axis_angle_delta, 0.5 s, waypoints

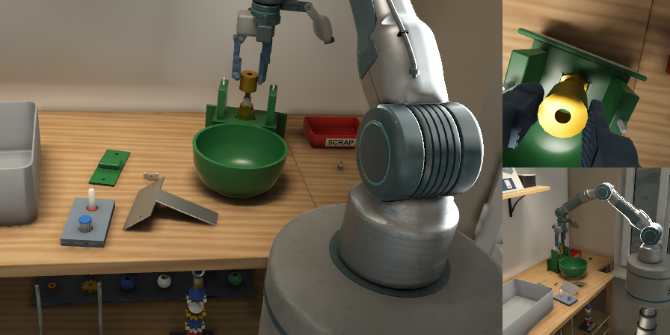R 638 273 203, 1 1 -100, 14 -99 -1, 40. Base. Camera -701 149 741, 86 8 -50, 14 -99 9

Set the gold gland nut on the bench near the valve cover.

position: -4.0 6.3 4.3; rotation: -0.01 0.02 -1.00 21.6; gripper: 3.1
base: 0.0 0.0 0.0
